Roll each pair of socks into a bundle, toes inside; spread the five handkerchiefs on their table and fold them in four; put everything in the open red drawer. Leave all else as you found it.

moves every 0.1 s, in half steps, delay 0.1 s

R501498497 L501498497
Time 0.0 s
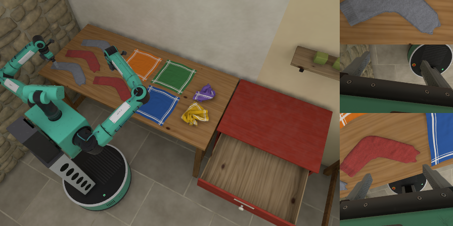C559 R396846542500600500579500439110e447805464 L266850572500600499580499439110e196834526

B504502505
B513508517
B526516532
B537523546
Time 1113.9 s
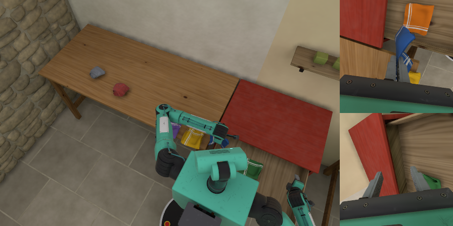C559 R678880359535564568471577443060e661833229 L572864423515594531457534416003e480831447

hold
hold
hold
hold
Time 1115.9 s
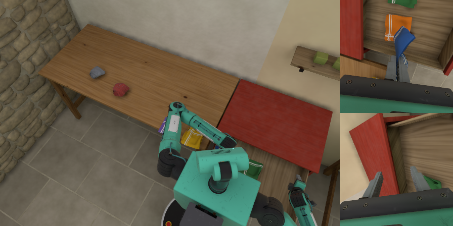C559 R679880359535564568471577443060e664833229 L578873401511597523456525414003e500827448

L496542430493500504500
L492550428490500503500
L489554427490500503500
L489554434491500505500
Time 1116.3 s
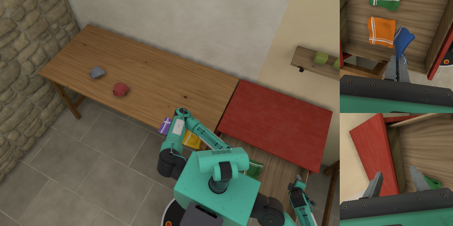C559 R679880359535564568471577443060e664833229 L578883386509598517456519412003e508836444

L486552446491500505500
L484550461
L486548473496500502500
L487546480495500503500
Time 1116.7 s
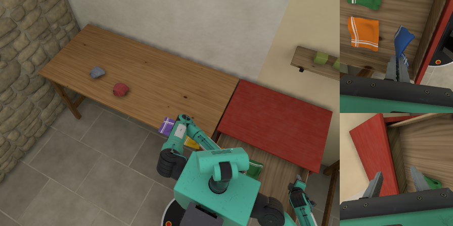C559 R679880359535564568471577443060e664833229 L575895375506599512455514412003e510846438

L489546479494500501500
L491544482496500500500
L491540487496500502500
L493538490496500502500
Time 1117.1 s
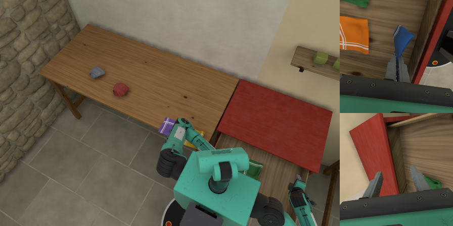C559 R679880359535564568471577443060e664833229 L573904371505599509455510411003e508852435

L495536494495500503500
L496532497493500504500
L498528501493500504500
L502524504493500504500
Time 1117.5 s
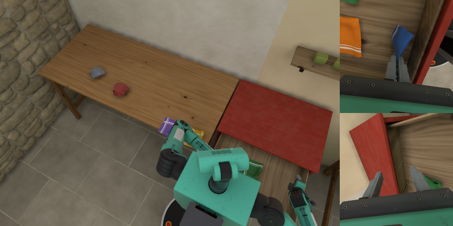C559 R679880359535564568471577443060e664833229 L572913370502600504455505411003e505855433

L504522507490500503500e484510495
L505518511487500505500e482508496
L506516515486500507500
L509512522486500507500
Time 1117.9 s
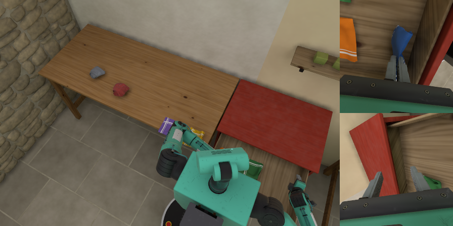C559 R679880359535564568471577443060e664833229 L574918372498600496455496411003e502856432

L511512526484500508500
L514510527484500508500
L514512527484502508500
L513514525481500507500
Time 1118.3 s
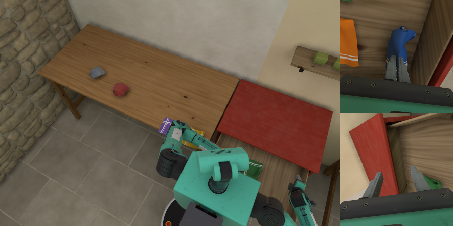C559 R679880359535564568471577443060e664833229 L577921378492598484455482412003e501855433

L512516523482500509500
L509518522482500509500
L511518521480500510500
L511520521480500510500
